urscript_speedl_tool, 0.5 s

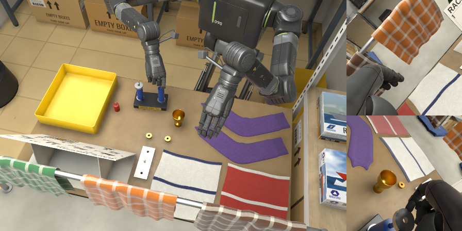R -45 1020 814, 0 100 0, 26 0 -97, 18, tips 17 23 106, 17 69 108, 6 45 64, -10 42 58, -22 41 52. L 126 832 521, 0 100 0, 50 0 87, 96, tips 15 12 123, 21 -106 124, 4 -106 125, -13 -107 122, -28 -104 102. Base. Camera 1173, 1 84 54, 100 -1 0

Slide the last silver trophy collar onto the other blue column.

speedl(in_tool([0.000, 0.003, 0.007, 0.00, 0.00, 0.00]), a=5) # right
rq_move(247) # right
set_thumb([0.000, 0.000, 0.000]) # right
set_index([0.000, 0.000, 0.000]) # right
set_middle([0.000, 0.000, 0.000]) # right
set_ring([0.000, 0.000, 0.000]) # right
set_little([0.000, 0.000, 0.000]) # right
speedl(in_tool([0.000, 0.000, 0.000, 0.00, 0.00, 0.00]), a=5) # left
rq_move(0) # left
set_thumb([0.000, 0.000, 0.000]) # left
set_index([0.000, 0.000, 0.000]) # left
set_middle([0.000, 0.000, 0.000]) # left
set_ring([0.000, 0.000, 0.000]) # left
set_little([0.000, 0.000, 0.000]) # left
set_base([0.000, 0.000, 0.000])
